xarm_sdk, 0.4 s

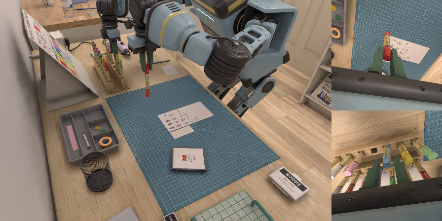R 569 -109 151, 0 0 -100, -15 99 0, 29. L 489 199 227, 0 0 -100, -97 -23 0, 15. Base. Camera 661 920 652, -25 -72 -65, -95 32 1
right.set_servo_cartesian([569.5, -108.9, 150.9, -179.9, -0.2, -171.4])
right.set_gripper_position(222)
left.set_servo_cartesian([489.4, 199.3, 227.2, -179.9, -0.1, -76.5])
left.set_gripper_position(116)
base.move(0.0, 0.0, 0.0)

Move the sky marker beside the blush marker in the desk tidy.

right.set_servo_cartesian([569.0, -108.5, 144.3, -180.0, -0.2, -171.3])
left.set_servo_cartesian([489.3, 199.3, 227.3, -179.9, -0.1, -76.5])
left.set_gripper_position(2)
base.move(0.0, -0.1, 0.0)
